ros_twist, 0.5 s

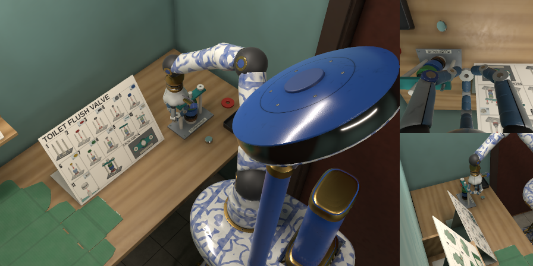R 499 -186 164, -1 -1 -100, 59 81 -1, 22, tips 0 -19 146, 17 9 146, -16 9 145. Base. Camera -244 680 1472, 37 -50 -78, -80 -59 0

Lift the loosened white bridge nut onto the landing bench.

twist: {linear: {x: -0.028, y: 0.049, z: -0.113}, angular: {x: 0.00, y: -0.01, z: -1.80}}
gripper: {position: 0.007}
thumb: {thumb_x: 0.000, thumb_y: 0.000, thumb_z: 0.000}
index: {index_x: 0.000, index_y: 0.000, index_z: 0.000}
middle: {middle_x: 0.000, middle_y: 0.000, middle_z: 0.000}
cmd_vel: {linear: {x: 0.000, y: 0.000}, angular: {z: 0.000}}
